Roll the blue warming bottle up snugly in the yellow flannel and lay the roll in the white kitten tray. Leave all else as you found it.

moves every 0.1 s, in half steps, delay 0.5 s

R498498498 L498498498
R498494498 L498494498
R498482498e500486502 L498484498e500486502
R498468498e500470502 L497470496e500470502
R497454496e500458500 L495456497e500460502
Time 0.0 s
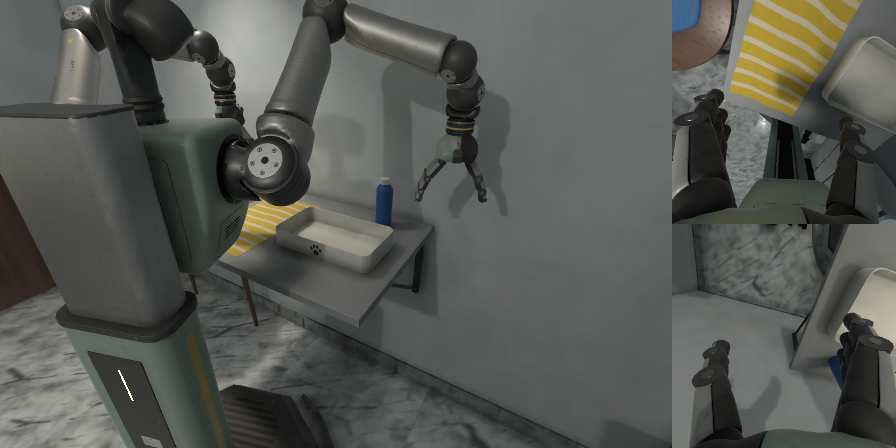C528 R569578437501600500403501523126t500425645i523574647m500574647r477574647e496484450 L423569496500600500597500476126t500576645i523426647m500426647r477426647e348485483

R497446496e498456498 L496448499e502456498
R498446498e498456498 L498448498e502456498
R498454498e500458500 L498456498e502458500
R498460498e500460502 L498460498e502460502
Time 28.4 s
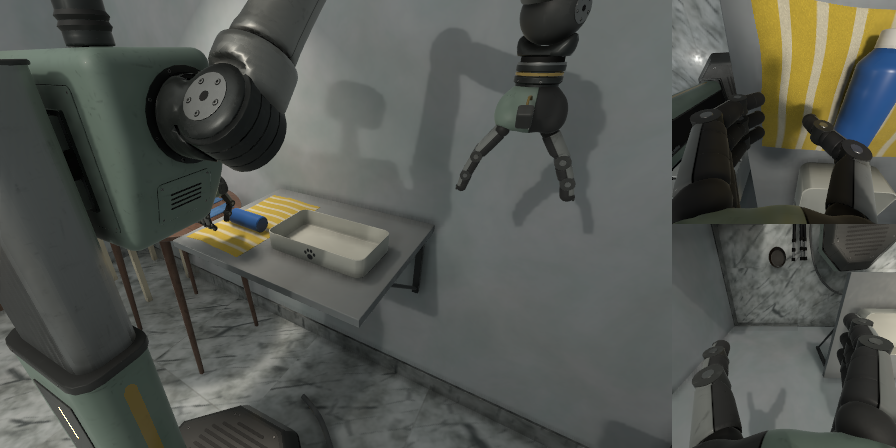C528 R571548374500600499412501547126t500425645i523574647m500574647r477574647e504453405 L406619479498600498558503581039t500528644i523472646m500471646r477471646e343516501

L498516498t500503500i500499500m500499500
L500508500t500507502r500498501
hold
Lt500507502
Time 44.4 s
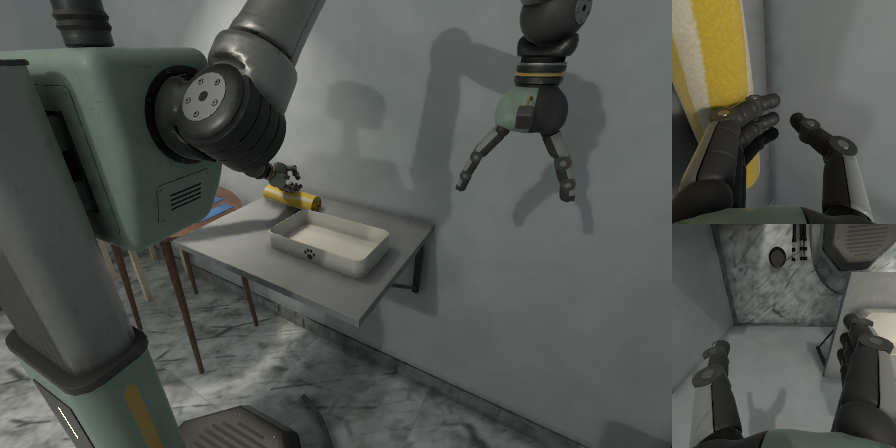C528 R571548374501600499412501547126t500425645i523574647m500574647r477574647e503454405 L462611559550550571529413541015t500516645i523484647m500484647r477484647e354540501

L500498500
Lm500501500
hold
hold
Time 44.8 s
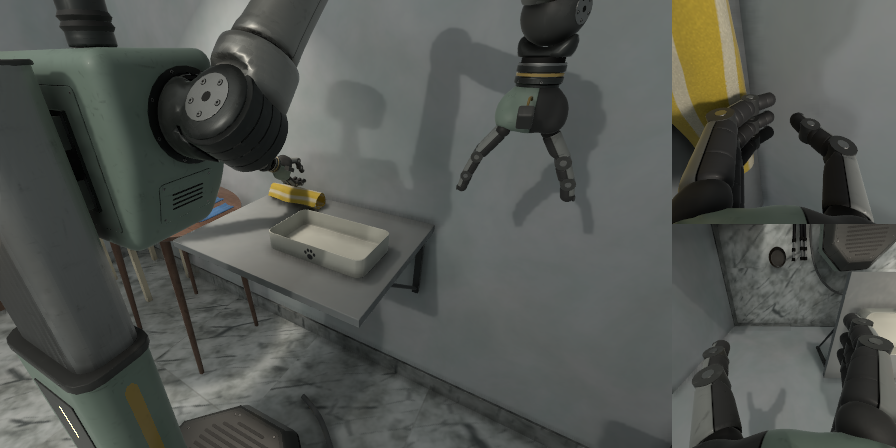C528 R571548374501600499412501547126t500425645i523574647m500574647r477574647e503454405 L464606561550549571529413540016t500516645i523483647m500482647r477482647e354539501

hold
hold
hold
hold
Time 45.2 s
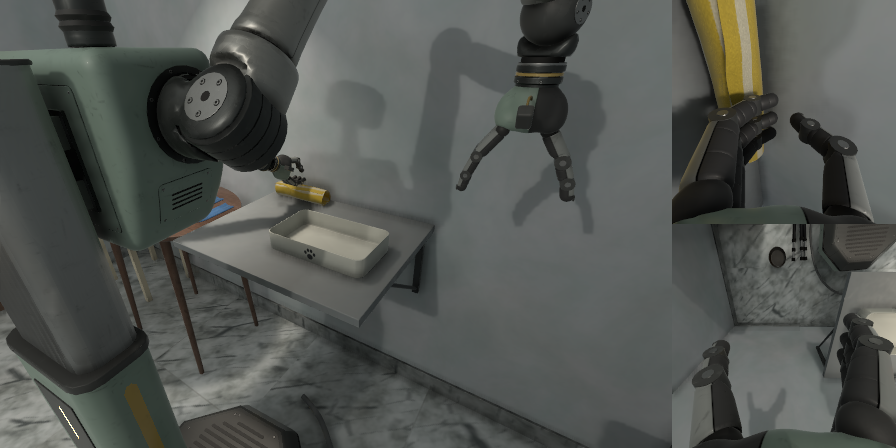C528 R571548374500600499412501547126t500425645i523574647m500574647r477574647e503454405 L464606561550549571529413540014t500516645i523484647m500485647r477484647e354539501

hold
L509506515506500497500
L518512531511500492500
L521518533513502491500
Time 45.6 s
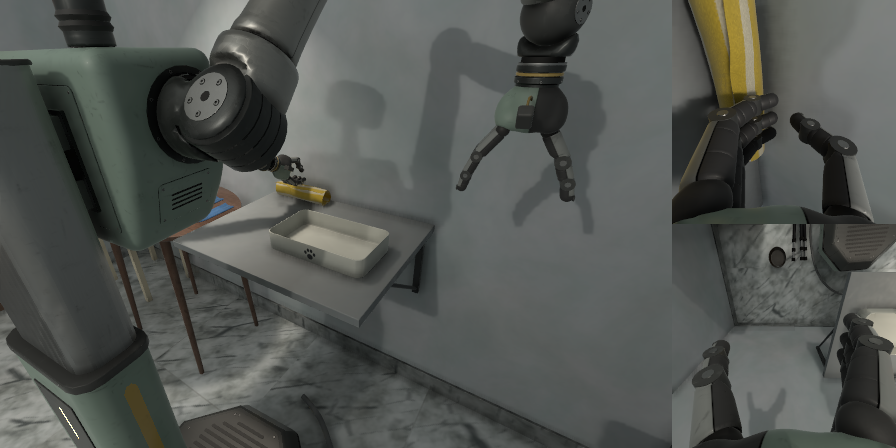C528 R571548374500600499412501547126t500425645i523574647m500574647r477574647e503454405 L464606561550549571528413540014t500516645i523484647m500485647r477484647e354539501

L517522525509502494500
L509522513
L500522502496500503500
L495514493486500511500
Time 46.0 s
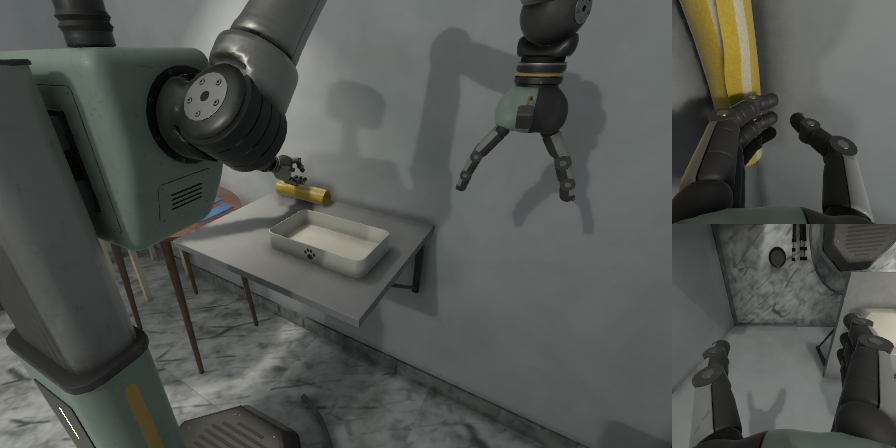C528 R571548374501600499412501547126t500425645i523574647m500574647r477574647e503454405 L467607565551545573526411537014t500516645i523484647m500485647r477484647e357540501

L490514488477498517500
L487514486475498517500
L487512484478500514500m500497501r500497501
L482512479487500509500i500496501m500496501r500496501
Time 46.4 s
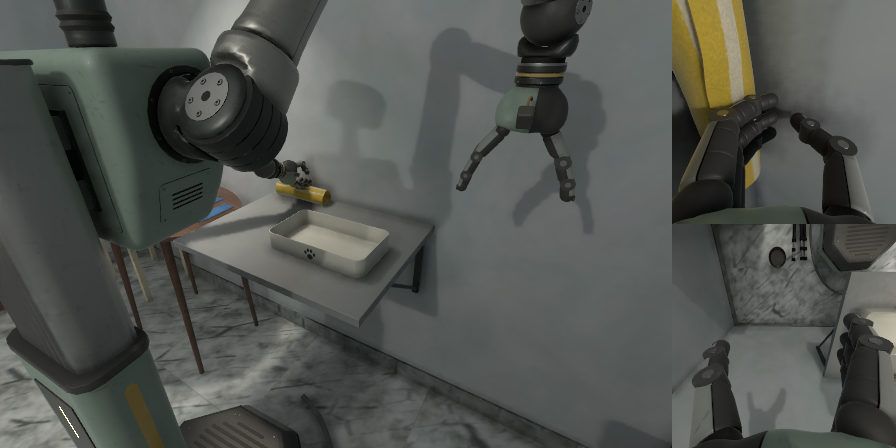C528 R571548374500600499412501547126t500425645i523574647m500574647r477574647e503454405 L469612569553542574525409535012t500516645i523486647m500486646r477486646e362544500

L479514474495500505500m500495501
L476514468498500502500i500495501r500496501
L474514468m500494502r500495501
L476516472496500503500i500494501r500494502
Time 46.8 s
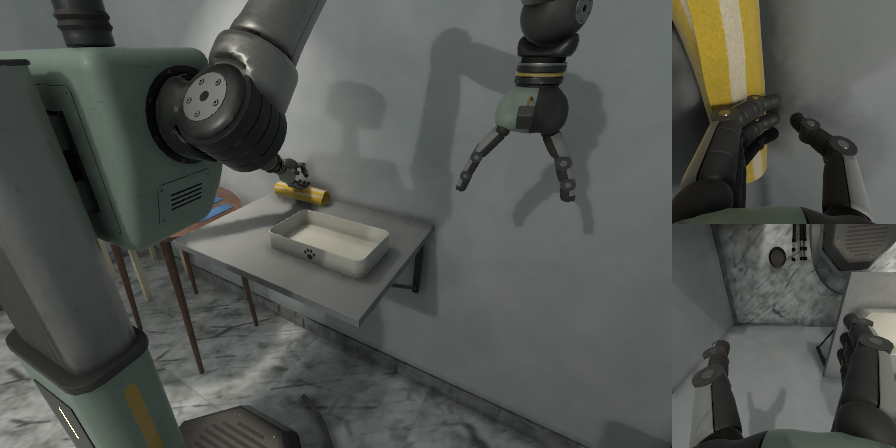C528 R571548374500600499412501547126t500425645i523574647m500574647r477574647e503454405 L468613566548557567533418547011t500516645i523488646m500488646r477487646e362541501

L479516475493500505500m500493502
L482516481486500511500i500493502r500493502
L485512485479500516500i500492503m500492503r500492503e519486504
L486500488480500514500m500491503r500491503e520478506
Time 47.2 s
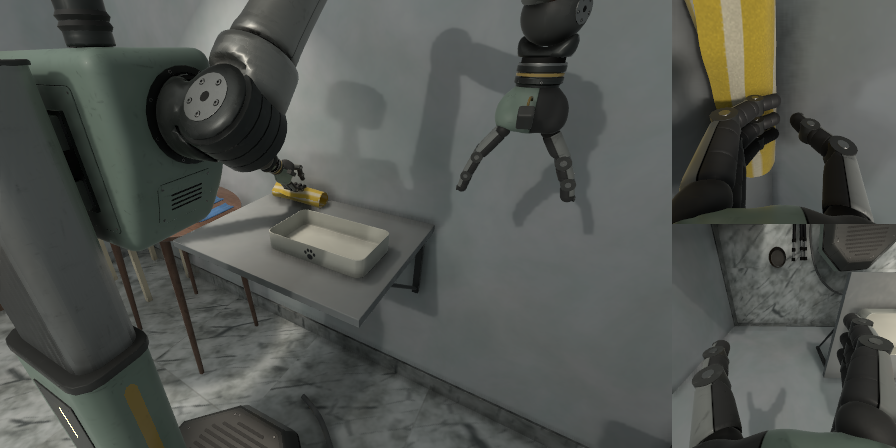C528 R571548374500600499412501547126t500425645i523574647m500574647r477574647e503454405 L463615560546561565535421550011t500516645i523488646m500488645r477488645e357541501

L488486490487500509500i500491503m500491503e509482504
L488474490r500493502
L490466490498498502500r500497501
L493474493i500503499m500503499r500503499
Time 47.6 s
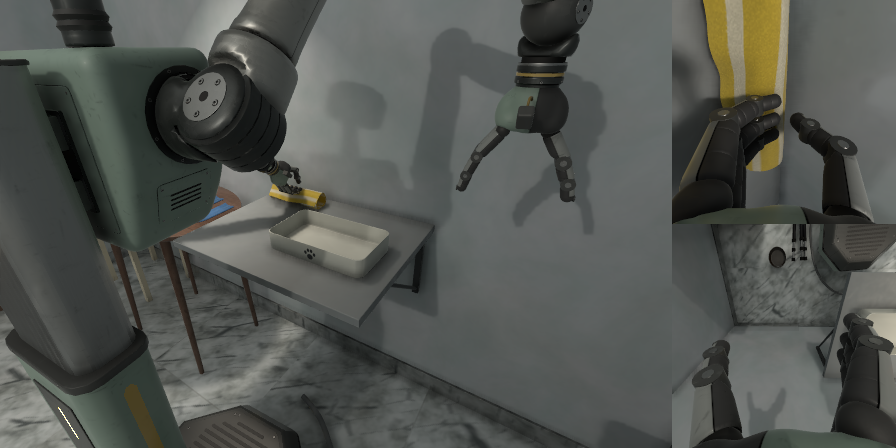C528 R571548374501600499412501547126t500425645i523574647m500574647r477574647e503454405 L460616556542569559540428556011t500516645i523487645m500488645r477487645e357539501

L497486496500500500500i500505499m500505499r500505499
Li500505499
Lm500503499r500503499
L500498500498500502500t500502500i500500499m500500499r500500499
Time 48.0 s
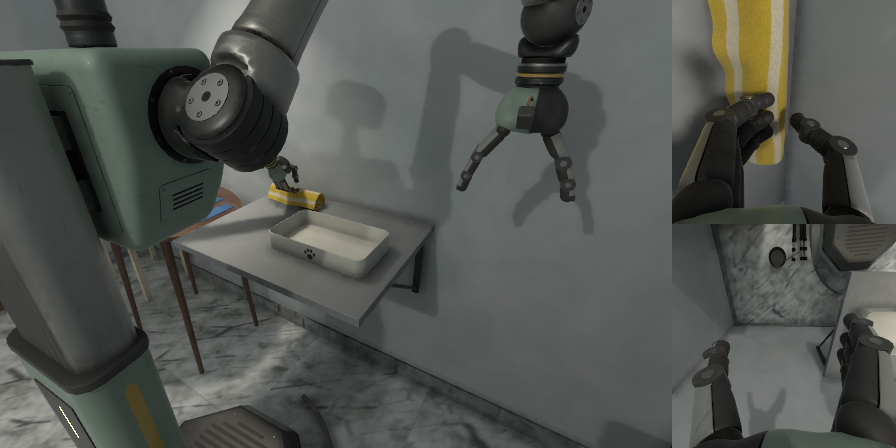C528 R571548374500600499412501547126t500425645i523574647m500574647r477574647e503454405 L458611554539574555543433560019t500516645i523479648m500479648r477479648e357535502

L500494502489500508500t500506500i500496499m500496499r500496499
L501486504478498514500t500509500i500492500m500492500r500492500
L502480508469498520500t500511500i500489500m500489500r500489500
L502478508464498525500t500512500i500488500m500488500r500488500
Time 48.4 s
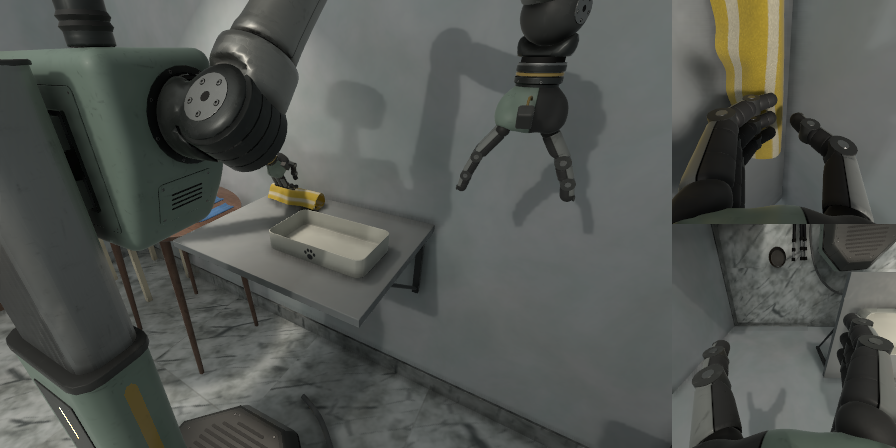C528 R571548374500600499412501547126t500425645i523574647m500574647r477574647e503454405 L458610553539574555543433560015t500516645i523484647m500484647r477484647e356534502

L501480506470496522500t500512500i500488500m500488500r500488500
L500486502478496514500t500513500i500488500m500488500r500488500
L498492500489498508500t500513500i500488500m500488500r500488500
L498496498496500503500t500513500i500488500m500488500r500488500
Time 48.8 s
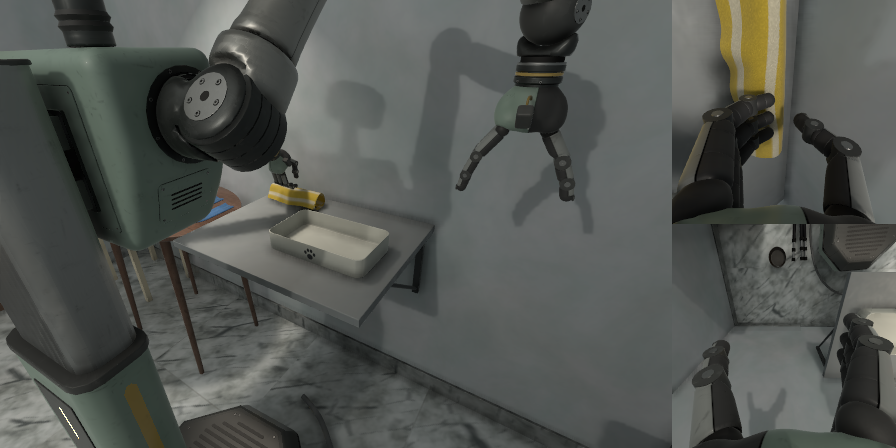C528 R571548374501600499412501547126t500425645i523574647m500574647r477574647e503454405 L459608554531585544549447569029t500524645i523477647m500477647r477478647e365531503

Lt500513500i500488500m500488500r500488500
Lt500513500i500488500m500488500r500488500
Lm500492500
hold
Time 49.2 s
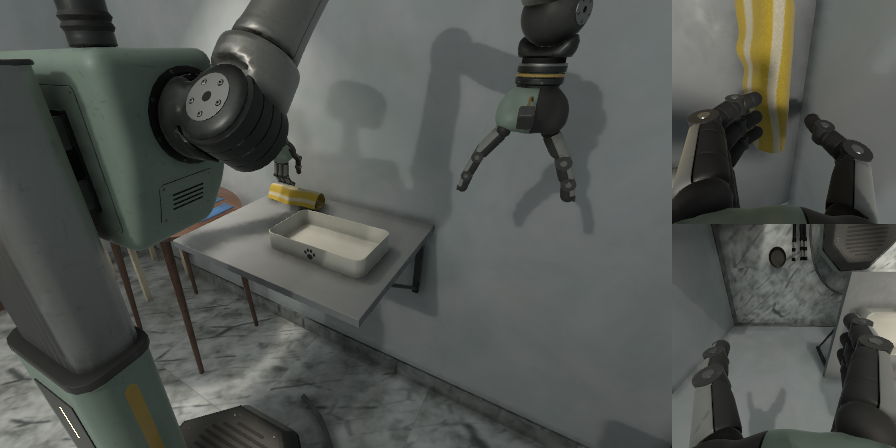C528 R571548374500600499412501547126t500425645i523574647m500574647r477574647e503454405 L459606555519594528553466578057t500537645i523463647m500463647r477463647e379526502

hold
hold
L498516500
L498536500
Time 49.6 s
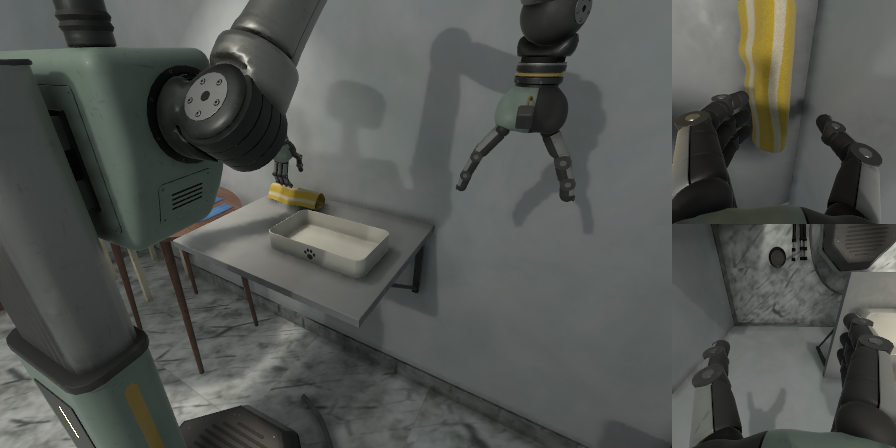C528 R571548374500600499412501547126t500425645i523574647m500574647r477574647e503454405 L459606555519594528553466578084t500551645i523450647m500450647r477450647e380526502

L498552502
L499558504
L498552502
L498546500
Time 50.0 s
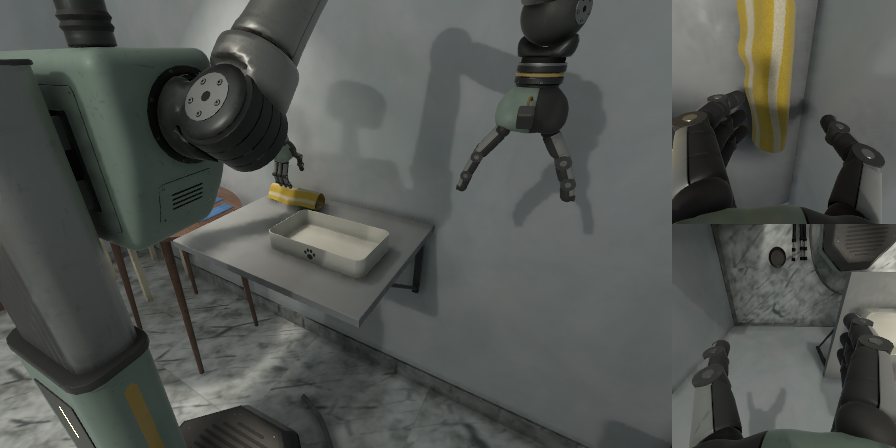C528 R571548374500600499412501547126t500425645i523574647m500574647r477574647e503454405 L459607555519594528553466578087t500553645i523448647m500449647r477448647e380527502

L498536500
L498530498
L498514498
L497504496
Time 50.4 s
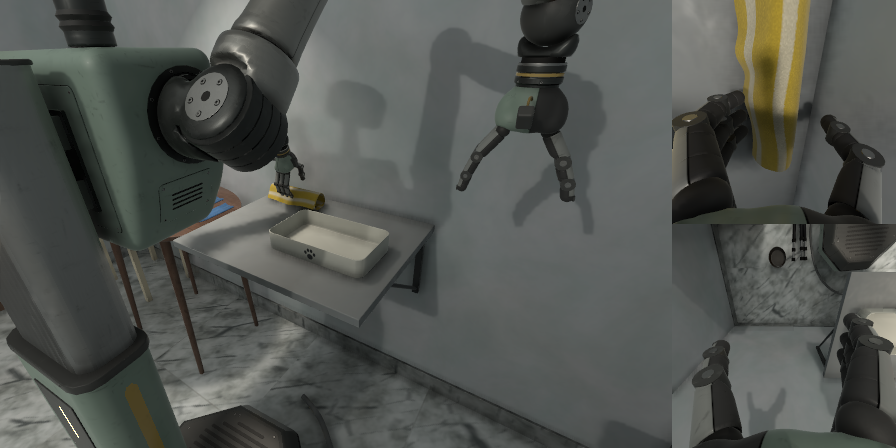C528 R571548374500600499412501547126t500425645i523574647m500574647r477574647e503454405 L459619556519594528553466578088t500554645i523448647m500448647r477448647e382533500

hold
L498498498
Lt500497500i500502500m500501500r500502500
L500500500t500493500i500505500m500505500r500505500
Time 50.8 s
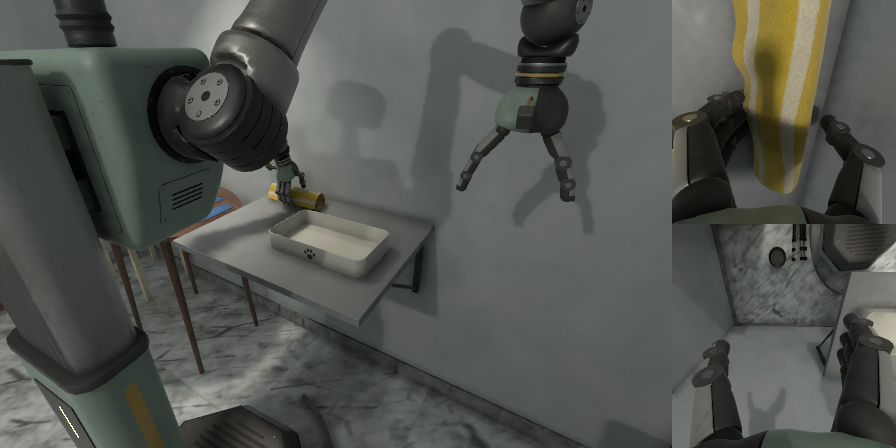C528 R571548374500600499412501547126t500425645i523574647m500574647r477574647e503454405 L460626556519594528553466578088t500554645i523448647m500448647r477448647e384536499

L500500502t500490500i500509500m500508500r500508500
Lt500490500i500511500m500511500r500510500
L500500500t500492500i500511500m500511500r500511500
L500500502500498498500i500511500m500512500r500512500
L500500502t500495500i500512500m500512500r500512500
L498500502t500494500i500511500m500511500r500511500
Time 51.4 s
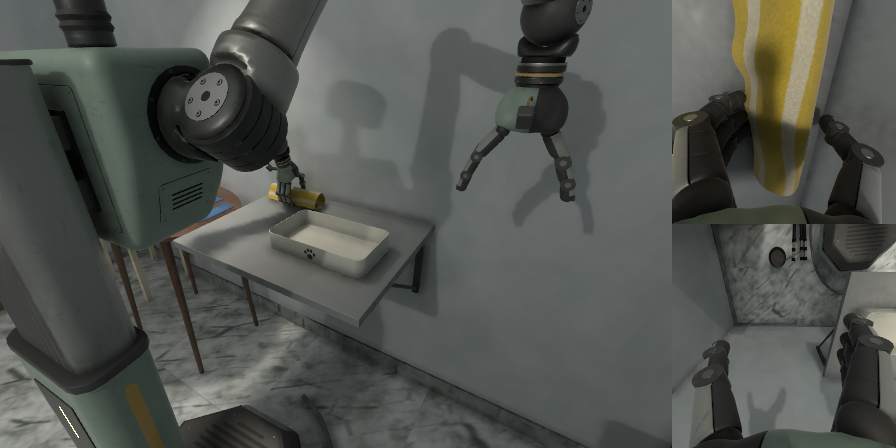C528 R571548374500600499412501547126t500425645i523574647m500574647r477574647e503454405 L460626556519594528553466578078t500548645i523452647m500452647r477452647e384536499

L498500502t500490500i500505500m500505500r500505500
Lt500500499i500505500m500506500r500505500
Lt500494499i500504499m500504499r500504499
Lt500482497i500510498m500510498r500510498
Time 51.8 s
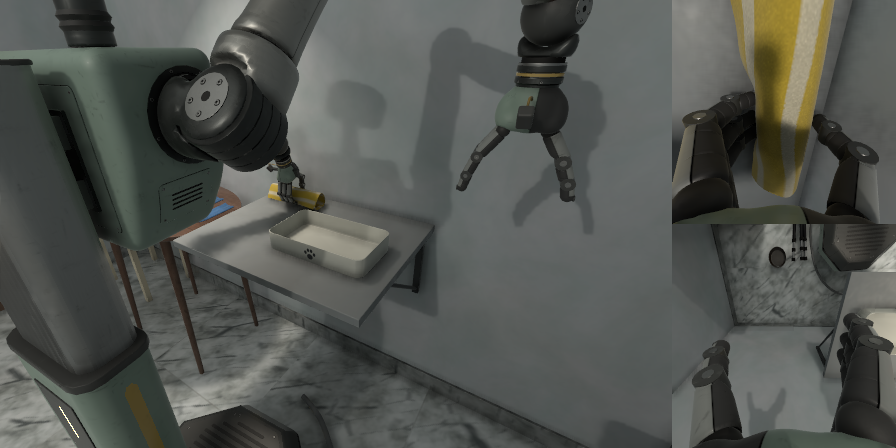C528 R571548374500600499412501547126t500425645i523574647m500574647r477574647e503454405 L460626557519594528552466578059t500542645i523465647m500465647r477465647e385537499

L498494498t500469493i500515496m500515496r500515496
L495474493t500466492i500517496m500517496r500517496
L492450489
L489424486
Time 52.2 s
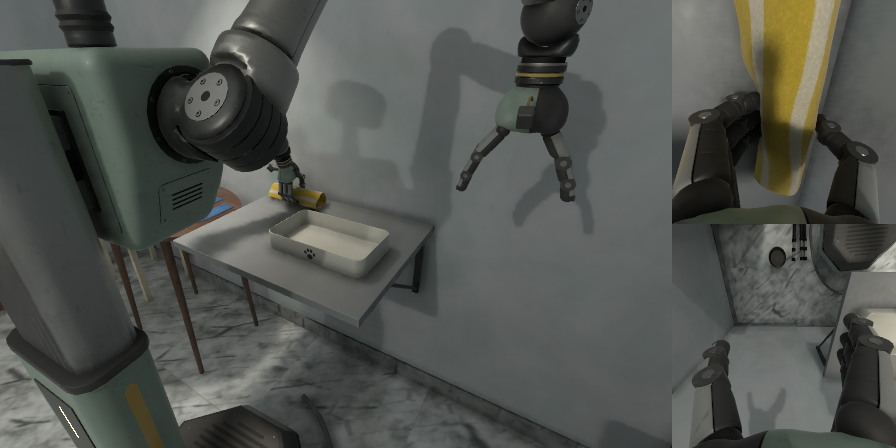C528 R571548374500600499412501547126t500425645i523574647m500574647r477574647e503454405 L460627557519594528552466578058t500544645i523468647m500468647r477468647e386537499

L486410480
L486406480t500467491m500518495
L488416482
L491434487
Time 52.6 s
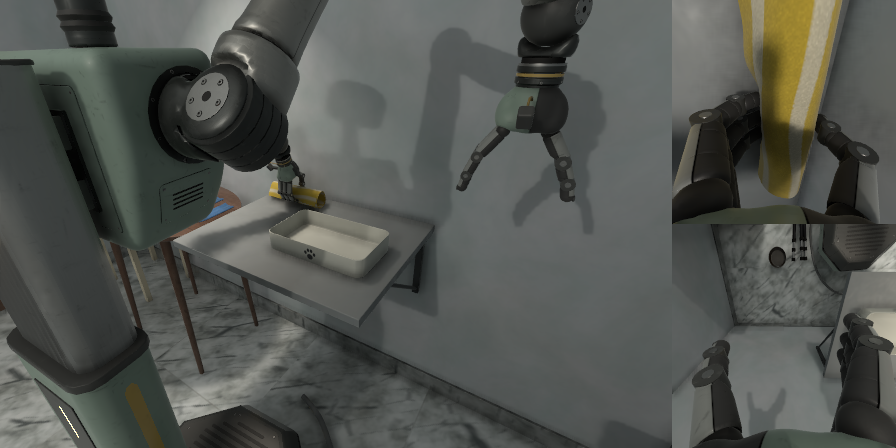C528 R571548374500600499412501547126t500425645i523574647m500574647r477574647e503454405 L460622557519594528552466578056t500542645i523468647m500468647r477469647e383534500

L494456491
L495474495
hold
hold
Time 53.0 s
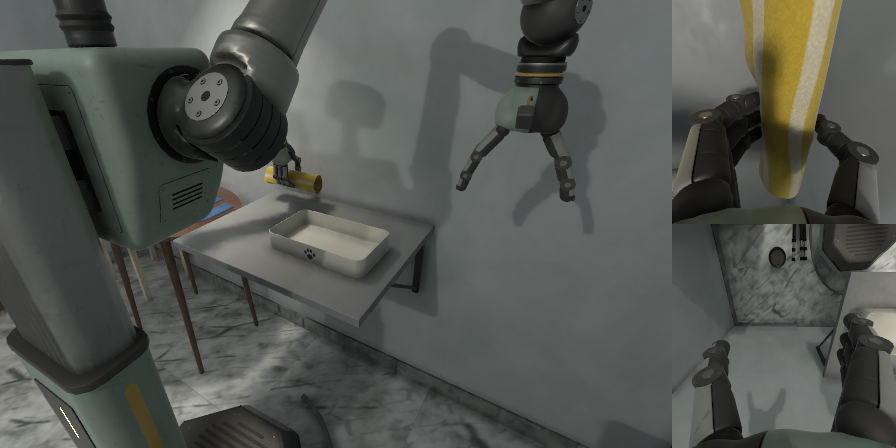C528 R571548374500600499412501547126t500425645i523574647m500574647r477574647e503454405 L457604553520594529552465578056t500542645i523468647m500468647r477469647e376525502

hold
hold
L506496477496500503500
L517496452493500505500
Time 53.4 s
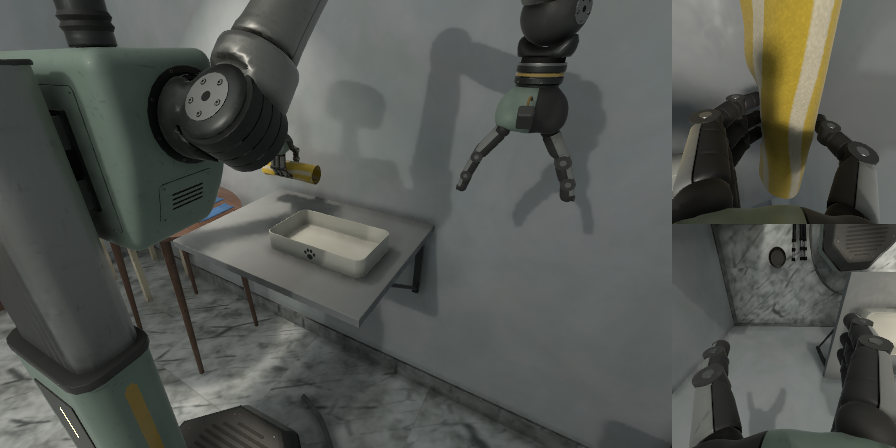C528 R571548374500600499412501547126t500425645i523574647m500574647r477574647e503454405 L457598553519594528552466578056t500542645i523468647m500468647r477469647e375523503

Re500502502 L533494427491500506500e543476492
Re500502502 L541494407487500509500e557456489
L544492398486498511500e564452484
L545494394484498511500e573450476
L543496396482500512500e572456472
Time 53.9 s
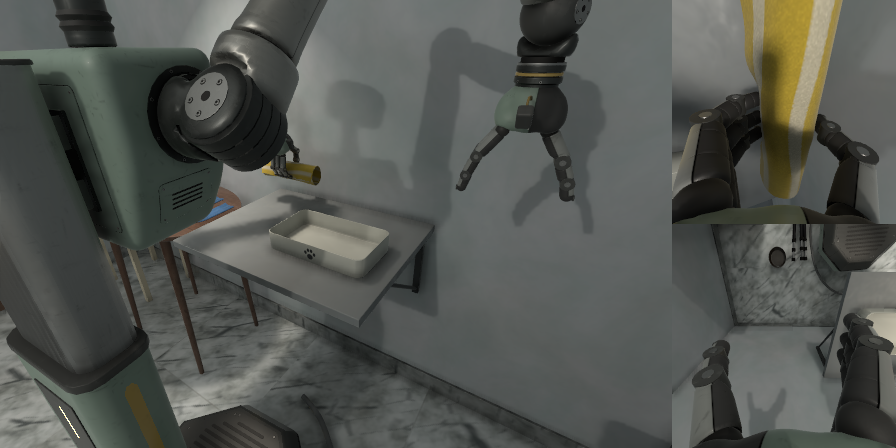C528 R571548374501600499412501547126t500425645i523574647m500574647r477574647e503454405 L458598549518595526552468579056t500542645i523468647m500468647r477468647e376523502

L543496396482500512500e575460465
L546492400483500509500e576454459
L543496396483500509500e577464455
L545492396483500509500e574472451
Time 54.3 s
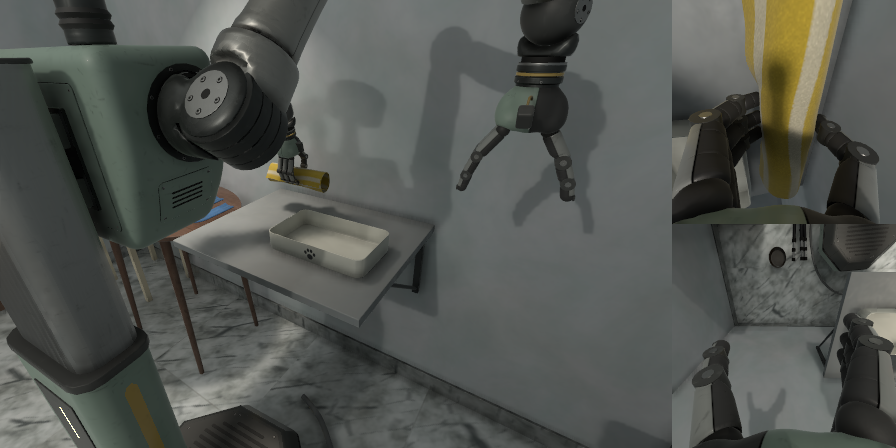C528 R571548374500600499412501547126t500425645i523574647m500574647r477574647e503453405 L467598529511598517554479582056t500542645i523468647m500468647r477468647e386515500

L545494396484500511500e575486447
L545496396484500511500e573498445
L545498396483500509500e570500442
L539510407485500509500e563512445
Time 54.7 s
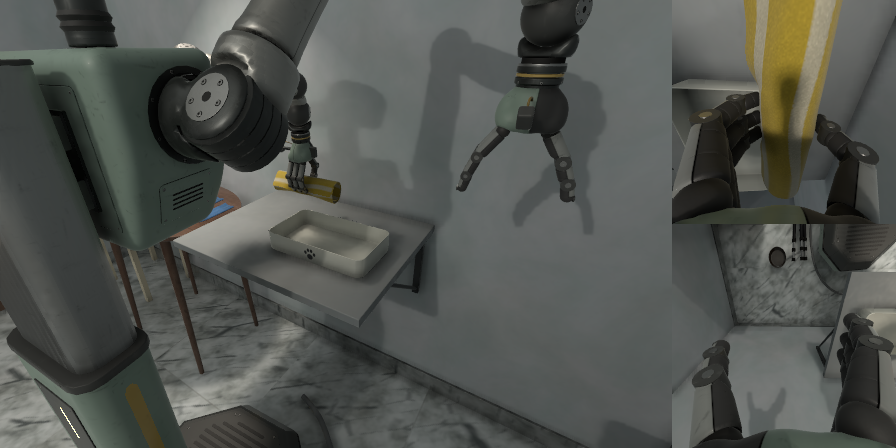C528 R571548374500600499412501547126t500425645i523574647m500574647r477574647e503454405 L478598504502600503555496583056t500542645i523468647m500468647r477468647e405504491

L533528416487500509500e559528448
L518550446491498506500
L507566472
L498572490
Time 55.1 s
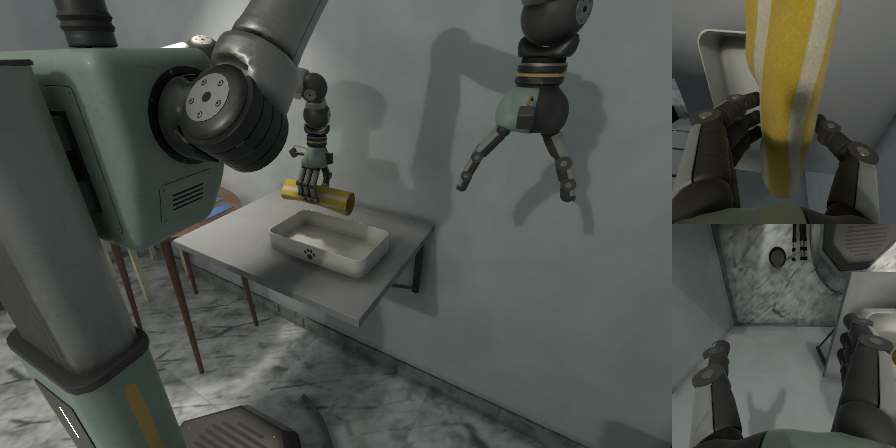C528 R571548374500600499412501547126t500425645i523574647m500574647r477574647e503454405 L486598483495600493555509583056t500542645i523468647m500468647r477468647e417502482

L495572495
L493562497
L493550495
L495534497
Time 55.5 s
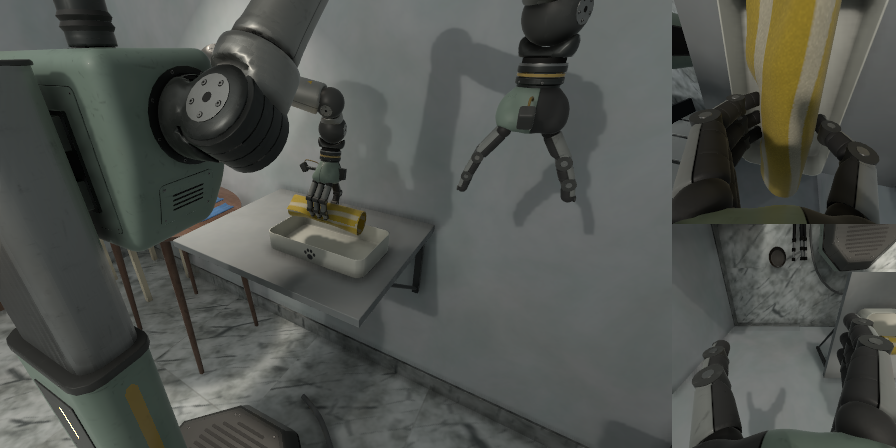C528 R571548374500600499412501547126t500425645i523574647m500574647r477574647e503454405 L493608468489598484553519582056t500542645i523468647m500468647r477468647e429509472

L495524497500502500500
hold
L496504499i500518496
L496504499
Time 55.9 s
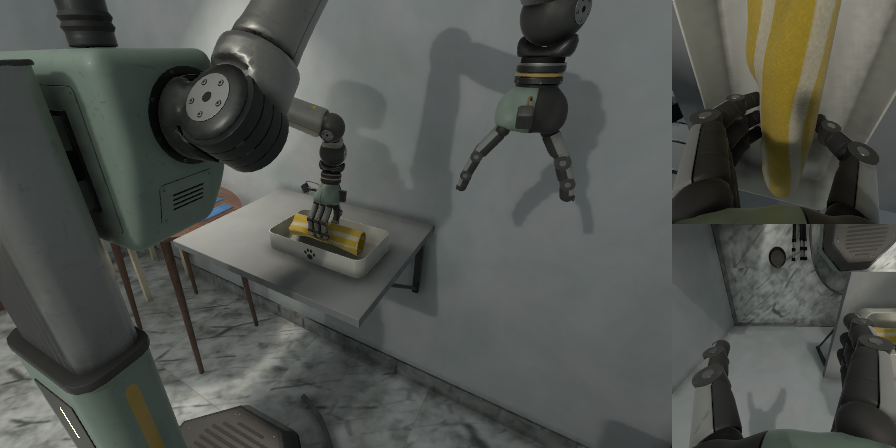C528 R571548374500600499412501547126t500425645i523574647m500574647r477574647e503454405 L492621467489598484553519582056t500542645i523468647m500468647r477468647e431517471

hold
L496504499t500468492m500518496
L498502498t500478496i500509498m500509498r500509498
L498498498t500498500i500493500m500492500r500492500
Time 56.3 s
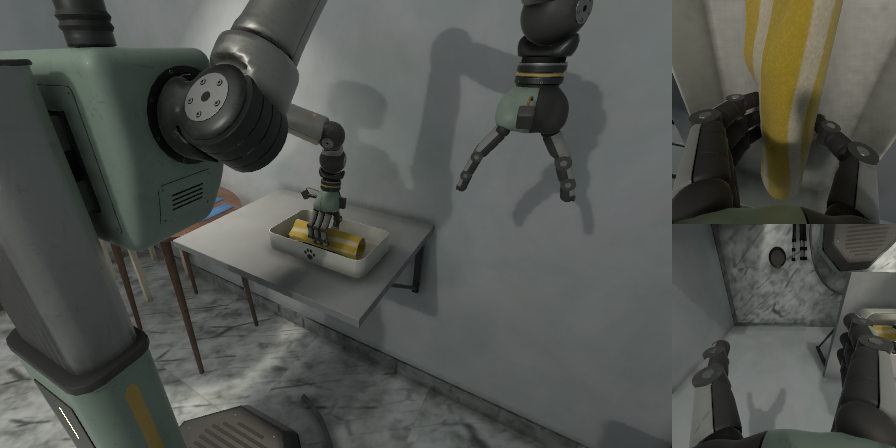C528 R571548374501600499412501547126t500425645i523574647m500574647r477574647e503454405 L492625467489598484554519582055t500541645i523467647m500468647r477468647e431521470

L498498498t500512500i500481500m500481500r500480500
Lt500515500i500480499m500480499r500479499
L495498495t500515500i500485499m500485499r500485499
L493496493t500508500i500494500m500494500r500494500
L493496493t500503500i500499500r500499500
